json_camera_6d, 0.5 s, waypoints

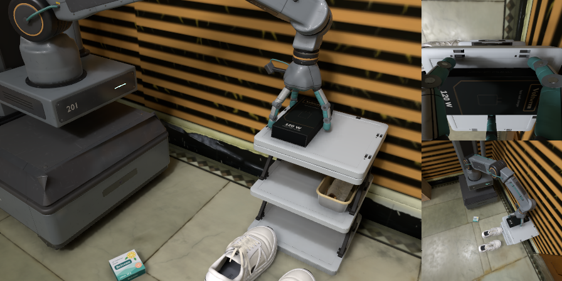R 225 -61 940, 0 85 52, 90 -23 37, 140, tips 0 -77 146, 67 38 146, -68 39 146. Camera 794, 0 -85 -53
{"arm": {"position": [0.225, -0.061, 0.940], "rotation": [-0.435, -0.471, 0.767, 0.900, -0.227, 0.372], "gripper": 0.140, "thumb": [0.000, -0.077, 0.146], "index": [0.067, 0.038, 0.146], "middle": [-0.068, 0.039, 0.146]}}

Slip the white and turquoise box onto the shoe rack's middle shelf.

{"arm": {"position": [0.225, -0.077, 0.930], "rotation": [-0.435, -0.471, 0.767, 0.900, -0.227, 0.372], "gripper": 0.137, "thumb": [0.000, -0.077, 0.146], "index": [0.067, 0.038, 0.146], "middle": [-0.067, 0.038, 0.147]}}
